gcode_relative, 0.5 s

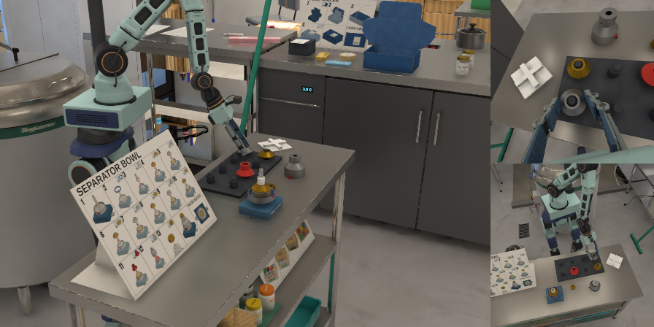R 478 86 45, 51 10 -86, 19 -98 0, 57. Base. Camera 965 -1818 864, -22 88 -41, 97 24 0

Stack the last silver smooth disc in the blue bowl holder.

G91 G1 X3.6 Y-9.2 Z57.4 A0.0 B0.0 C-1.5 S51.6
